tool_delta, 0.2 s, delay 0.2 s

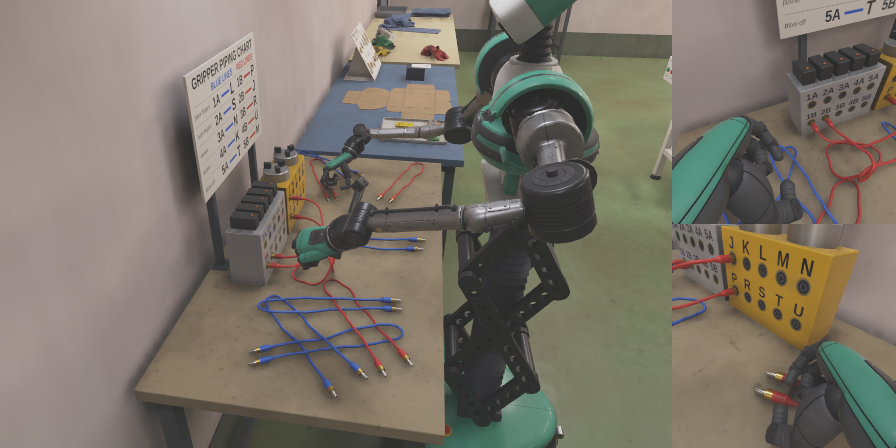R -1 799 1497, 5 86 -51, -96 -10 -25, 13, tips 17 27 107, 17 66 108, 6 43 74, -10 40 66, -22 39 60. L -38 638 900, 9 87 49, 98 1 -20, 13, tips 18 -27 106, 17 -67 108, 6 -43 74, -10 -40 66, -22 -39 59. Base. Camera 818, 0 53 85, 100 0 0

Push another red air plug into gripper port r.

R493495518496500495499t500500500i500500500m500500500r500500500l500500500 L500500500500500500501t500500500i500500500m500500500r500500500l500500500 B500500500
